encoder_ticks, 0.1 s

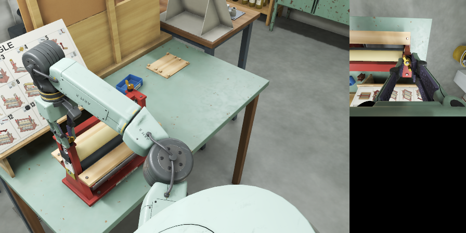R joints 63 108 -72 71 -77 112 -168, 740 -243 273, 0 1 -100, -2 100 1, 18. Torso joints 616. Base. Camera 100 46 928, 48 -56 -67, -76 -66 0
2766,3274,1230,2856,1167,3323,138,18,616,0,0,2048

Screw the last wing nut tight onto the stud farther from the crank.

2766,3274,1231,2855,1166,3324,139,0,616,0,0,2048
